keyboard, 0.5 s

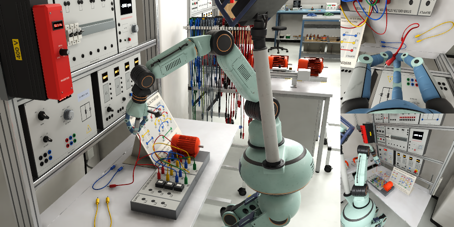R -168 577 1317, -21 96 19, -74 -3 -67, 5, tips 0 -21 146, 5 1 146, -5 3 147. Base. Camera 881, -1 36 93, 100 3 0

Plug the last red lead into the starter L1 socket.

> d16 f32 s17 i17 q32 l14 z9
